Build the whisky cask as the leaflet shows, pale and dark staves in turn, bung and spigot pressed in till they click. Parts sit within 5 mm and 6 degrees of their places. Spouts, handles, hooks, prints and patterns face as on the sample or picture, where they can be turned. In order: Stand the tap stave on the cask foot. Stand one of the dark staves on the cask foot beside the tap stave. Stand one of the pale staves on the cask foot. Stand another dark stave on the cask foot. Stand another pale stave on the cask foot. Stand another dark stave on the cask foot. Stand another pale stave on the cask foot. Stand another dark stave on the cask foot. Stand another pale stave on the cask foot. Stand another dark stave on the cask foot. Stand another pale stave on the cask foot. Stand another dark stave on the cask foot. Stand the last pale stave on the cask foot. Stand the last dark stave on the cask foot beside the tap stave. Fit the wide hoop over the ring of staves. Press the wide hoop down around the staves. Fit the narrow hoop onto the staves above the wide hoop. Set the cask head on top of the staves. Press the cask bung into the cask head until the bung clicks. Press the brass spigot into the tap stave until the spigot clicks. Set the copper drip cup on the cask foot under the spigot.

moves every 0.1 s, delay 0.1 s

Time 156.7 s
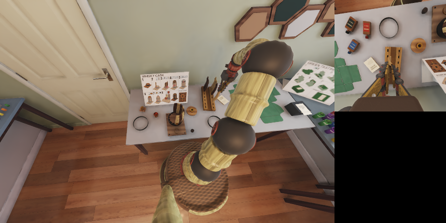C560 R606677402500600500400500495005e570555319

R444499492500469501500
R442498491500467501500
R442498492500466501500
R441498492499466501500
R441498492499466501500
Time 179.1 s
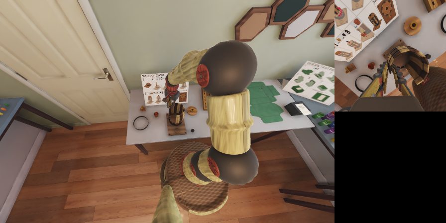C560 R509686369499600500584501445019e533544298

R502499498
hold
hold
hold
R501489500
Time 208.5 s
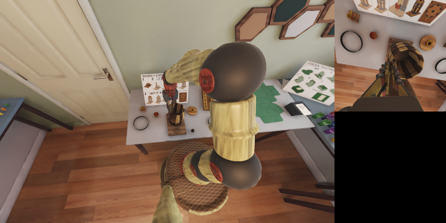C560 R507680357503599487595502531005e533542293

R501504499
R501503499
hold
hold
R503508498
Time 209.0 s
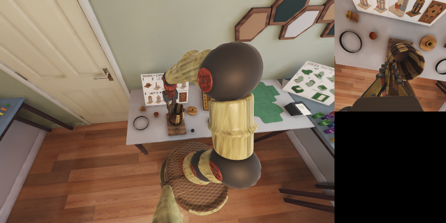C560 R507681357503599487595501531005e532542294

R504514497
R505520496499500499500
R505525495
R505527494
R505528494
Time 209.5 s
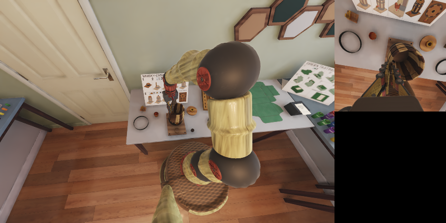C560 R507682359503599488595501531006e532543297

R504529494
hold
hold
R504522494
hold
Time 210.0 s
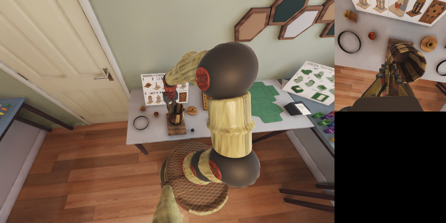C560 R507684359503599489595501531005e532543297

hold
R505523494497500499500
R504526494
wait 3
R504526494
hold
hold
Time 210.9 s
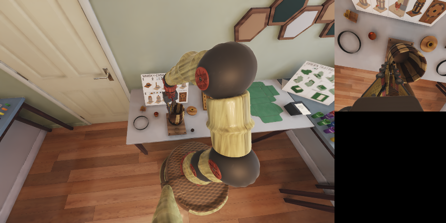C560 R507684359503599489595501532005e531543298

R505526494
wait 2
R504527493497499499500
hold
R503527493
R503523493497499499500
hold
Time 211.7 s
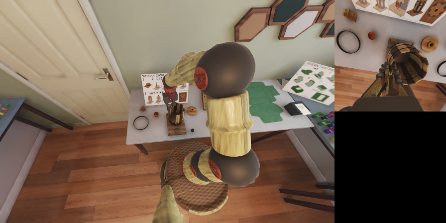C560 R507686358503599489595501532005e531544298

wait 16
R503513496498500500528
R502506498
R502502499498501500500
R502500500499501501500
R501499499
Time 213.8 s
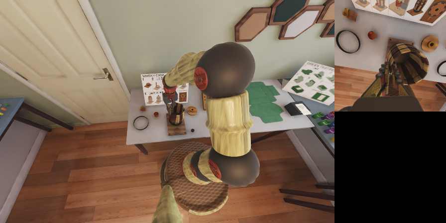C560 R507686357503599488595501532008e531544297

hold
hold
hold
hold
hold
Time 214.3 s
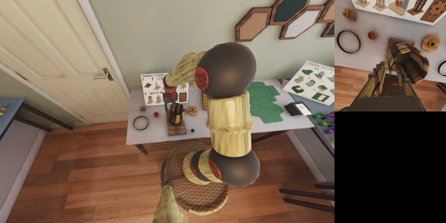C560 R507686357502599487595502531034e532544296

R501490500504500501500
R502480501508501501500
R506475503509504501500
R511479507508509501500
R520488517504517501500
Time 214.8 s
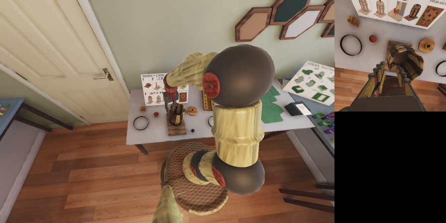C560 R508680357501600496596500529034e535540288

R530496526501526500500
R539500534499535500500
R546500538499540500500
R549499539500543500500
R550498538500544499500
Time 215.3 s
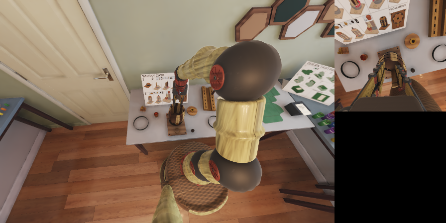C560 R524678372499600498598501479034e539541294

R549498539500544499500
R549499540500543500500
R548500540500543500500
R548499540500544500500
R548499540500544499500
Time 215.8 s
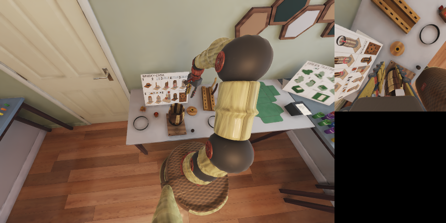C560 R548677392497600498555500416034e547547309

R548499540501544499500
R548499540501543500500
R547498540501543500500
R547499540501544500500
R547499540501544500500
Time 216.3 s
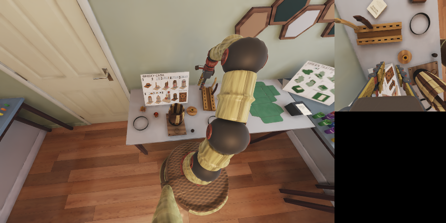C560 R573677414495600500480499402034e558556324

R547499540501543500500
R546499540502543499500
R546499540502544499500
R546499540502544499500
R544506538502542499500
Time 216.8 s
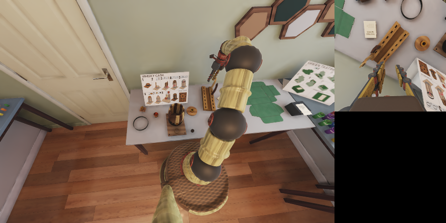C561 R597678435496600504416499445034e570570338

R540514535502538499500
R531519527501530499500
R521518519501521499500
R510512510502512499500
R504505504502506499500
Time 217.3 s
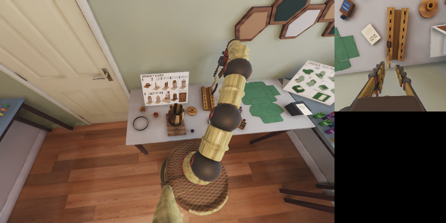C561 R616685451499600505400499503034e579591351

R501500500
hold
hold
hold
hold
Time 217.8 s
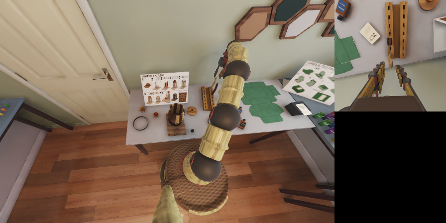C561 R618687453500600507400500508034e580593352

hold
R498497497
R497497497
R497497497
hold
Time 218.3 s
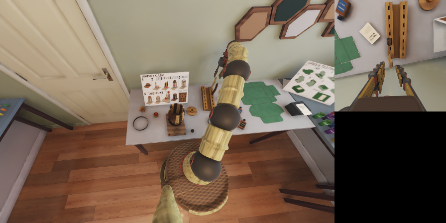C561 R617687452500600507400500508034e580593351

hold
hold
R499507499500500500466
R498514499
R498516499
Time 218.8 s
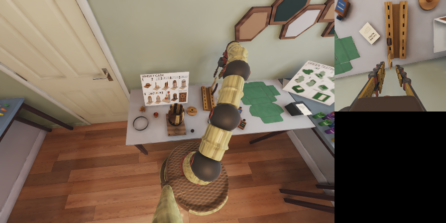C561 R617689453500600507400500508034e580593352

R499508499
R500502498
R499498498500501500500
R499497498
hold
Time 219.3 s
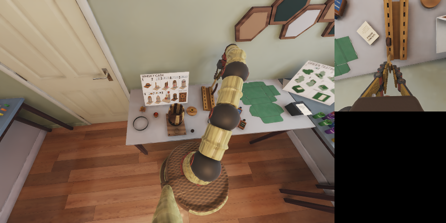C561 R617693453500600507400500509009e580595353

hold
hold
hold
hold
R500499498
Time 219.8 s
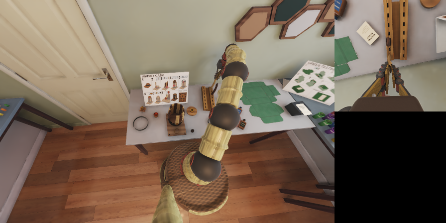C561 R617693453500600507400500509006e580596353

hold
hold
R499490499
R498479499
R494468499
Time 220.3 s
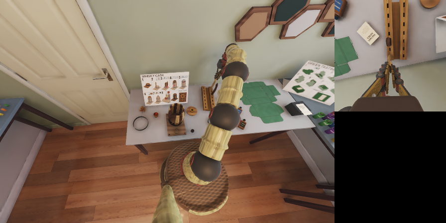C561 R617691452500600506400500509005e580595352

R488464499
R478468498500498500500
R470476495500495500500
R469486485500488500500
R472491472500480500500
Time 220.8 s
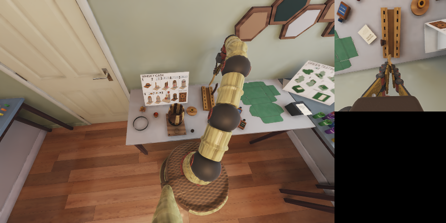C561 R607677452500600507400500504005e575586350

R473494458500471500500
R472495449499464501500
R470497445499461501500
R469498445499460501500
R469499445499459500500
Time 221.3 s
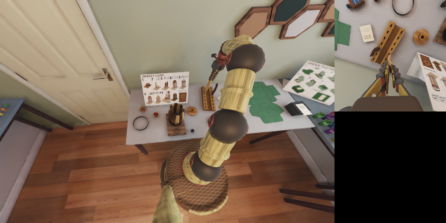C560 R593676429497600507415501448005e568566334

R469498445499459500500
R469498445498459500500
R469497445498459501500
R470498444498459501500
R470498444499460501500
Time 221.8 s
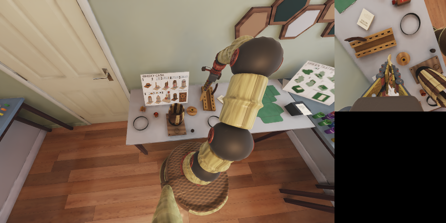C560 R578676401494600502472500404005e560551316

R469497445499460500500
R469497445499459500500
R469498445499459500500
R470498445499459501500
R470497445498459501500
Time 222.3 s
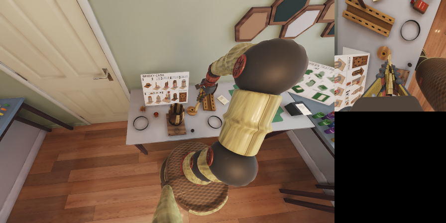C560 R563676373494600498543501410005e552542296

R470497445498459500500
R469498445499460500500
R469498446499460501500
R464498450499459501500
R458497457498459501500
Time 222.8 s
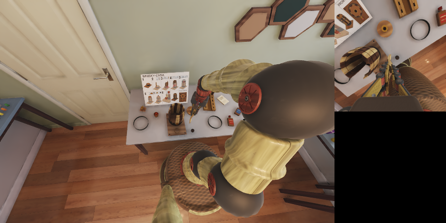C560 R547676345498600495592500461005e545537274

R450498469498460500500
R445498480499463501500
R445499489499466502500
R450499496499469502500
R458500509499470502500
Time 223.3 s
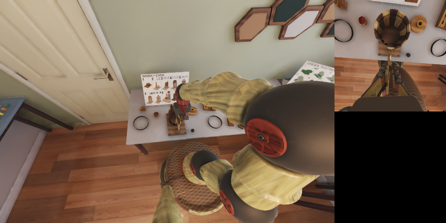C560 R521676333503600493596499527005e543536264

R466501523499471502500
R475502529500474501500
R483501528500479501500
R490500519501487501500
R495499511501494501500
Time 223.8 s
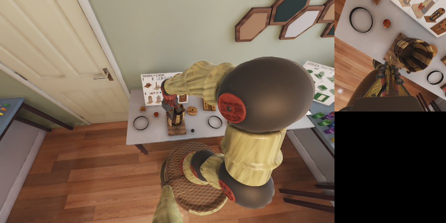C560 R507677343505600494575500567005e537538276

hold
R501497501500499500500
R501498500
hold
hold
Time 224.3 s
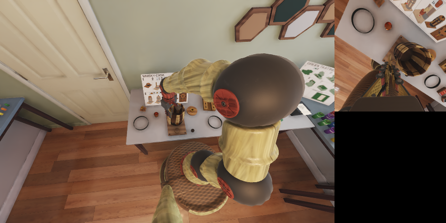C560 R506677345505600494572500569005e536538279

hold
R502498499
R503498500
R503499500
hold
hold
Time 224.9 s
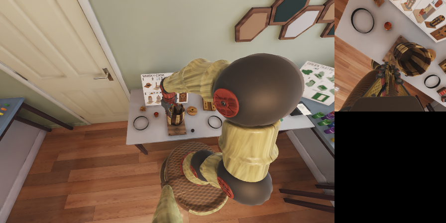C560 R506678345505600494572500569005e536538279

hold
hold
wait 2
R506499506500500501500
R511501512
R513502516500500502500
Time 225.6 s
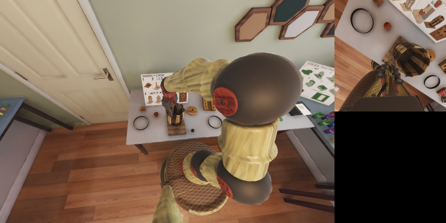C560 R508678347504600494572501569005e536538280

R511503514
R507504508
R503506501
R501505499
R501504499
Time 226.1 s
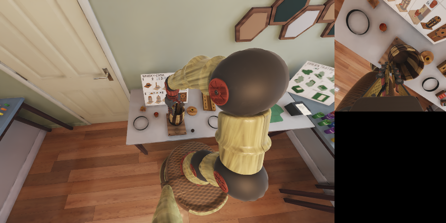C560 R511681351503600494572502569005e535540284

hold
hold
R502507499
R503513498500500500500
R504519496499500500500
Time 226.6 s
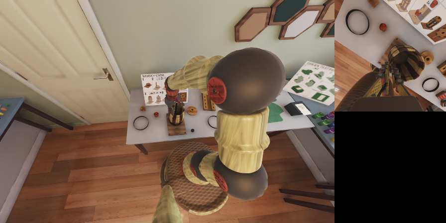C560 R511682352503600494572502569005e535540286

R505524495
R505526494
R505527494498500498500
R504522495
hold
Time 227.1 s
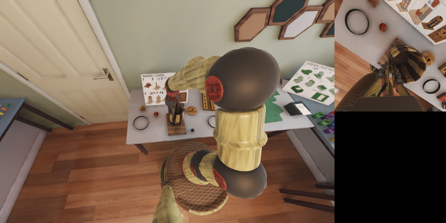C560 R511684353503600495572502570005e534541289

hold
hold
R504520495
R504524494
hold
R504522495
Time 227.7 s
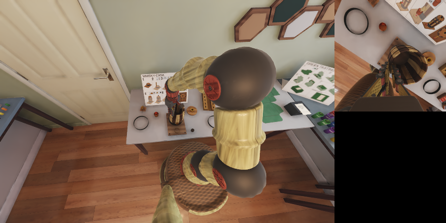C560 R511686353503600495572501570005e534541290

hold
hold
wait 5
R503512497498500499528
R502505498
R502501499499501500500
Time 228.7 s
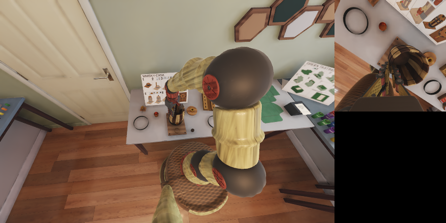C560 R511686353503600495572502570005e534542290

R502499500
R501498499
hold
hold
hold
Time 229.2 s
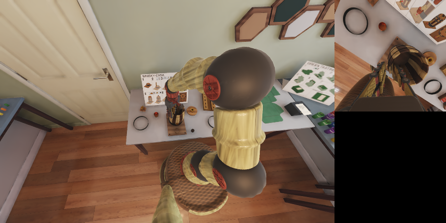C560 R511686352503600494572502569034e534541288

hold
hold
R501490500502500501500
R502480500504500502500
R506475502505504502500
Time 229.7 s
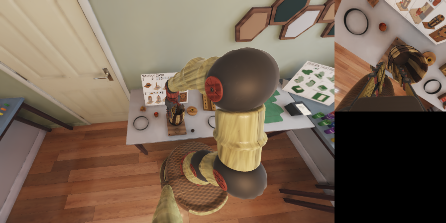C560 R511684351502600496572501569034e535541287

R512479506504511502500
R520487515502521501500
R529496523500530501500
R537500529500539500500
R543500532500545500500
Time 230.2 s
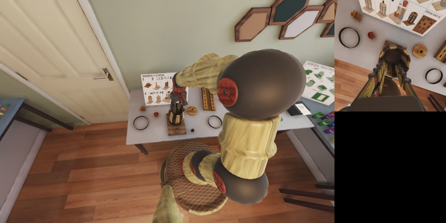C560 R520677360499600500591501541034e539538283

R546499532500548499500
R547499532500549499500
R547499533501549499500
R547499534501548499500
R546499534500548499500
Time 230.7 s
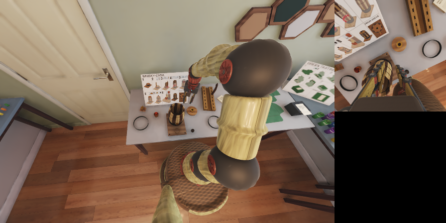C560 R543677376499600500590501457034e544541294

R546499533500549499500
R546499533501549499500
R546498533501549499500
R545498533500548499500
R545499534500548499500
